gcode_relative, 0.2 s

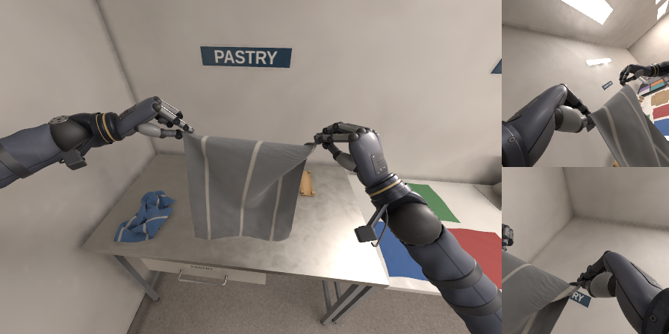R 514 -110 1423, 77 61 -18, 14 12 98, 0, tips 13 48 123, 23 49 125, 4 49 125, -13 47 122, -27 49 109. L 518 195 1424, 36 -74 -57, -25 52 -82, 0, tips 15 -38 126, 17 -51 126, 6 -45 62, -10 -43 56, -22 -42 51. Base. Head 6 40. Camera 135 8 1650, 76 8 -64, 10 -99 0

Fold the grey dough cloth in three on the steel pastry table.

T1 G91 G1 X-13.0 Y-13.4 Z-1.6 A-1.5 B2.1 C6.1 S0.0
T2 G91 G1 X-14.0 Y-12.6 Z-1.7 A0.0 B0.0 C0.3 S0.0
